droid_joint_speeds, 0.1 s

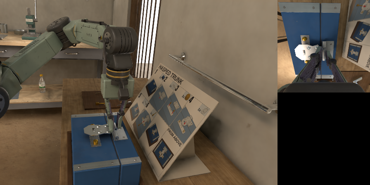R joints -51 115 72 118 -120 -94 -162, 594 -100 964, 0 2 -100, 100 0 0, 11. Torso joints 590. Base. Camera 463 -650 1298, 31 87 -38, 95 -30 10

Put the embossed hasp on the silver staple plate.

[0.01, -0.03, 0.05, 0.02, 0.05, 0.03, -0.01, 1.00, 0.000, 0.000, 0.000, 0.00]
